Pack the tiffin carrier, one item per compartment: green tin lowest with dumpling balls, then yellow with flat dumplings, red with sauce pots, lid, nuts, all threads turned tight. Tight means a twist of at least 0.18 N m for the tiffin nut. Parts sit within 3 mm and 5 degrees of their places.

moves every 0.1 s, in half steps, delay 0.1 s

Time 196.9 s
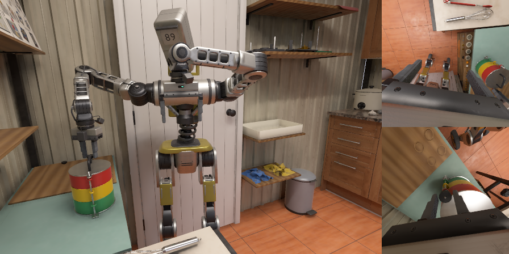C514 R393583462500600500599500490036e370496523 L494538424500600500400500491110e561493449

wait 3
R500500500500500500497
hold
hold
R500500500500544500500
R500500500500588500500
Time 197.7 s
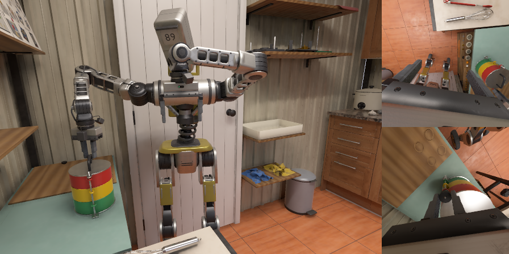C514 R393583462500600500599500490027e370496523 L494538424500600500400500491110e561493449

R500500500500604500500e499502502
R500500500500604500500
R500500500500604500500
R500500500500606500500
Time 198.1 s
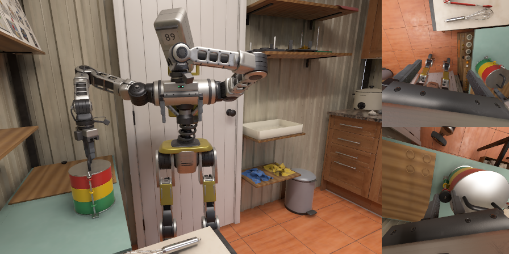C514 R393583462500600500569500427027e370496523 L494538424500600500400500491110e561493449

R500500500500606500500
R500500500500604500500e499502502
R500500500500604500500
R500500500500606500500
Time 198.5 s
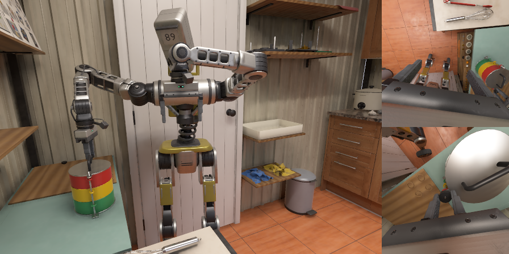C514 R393583462500600500497500400027e370495523 L494538424500600500400500491110e561493449

R500500500500606500500
R500500500500604500500
R500500500500604500500e500502500
R500500500502604501500
